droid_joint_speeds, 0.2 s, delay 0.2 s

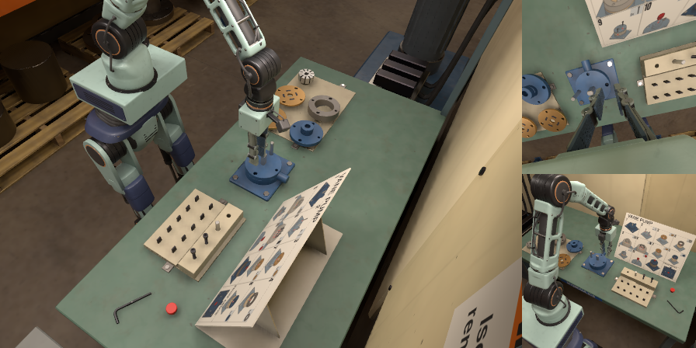R joints -9 25 -13 113 9 43 -8, 476 -11 146, 1 1 -100, -1 -100 -1, 25. Torso joints 439. Base. Camera 809 -616 924, -29 55 -78, 86 51 4

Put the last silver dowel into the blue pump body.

[0.51, 0.14, -0.03, -0.20, 0.05, 0.08, -0.55, 0.82, 0.000, 0.000, 0.000, 0.00]
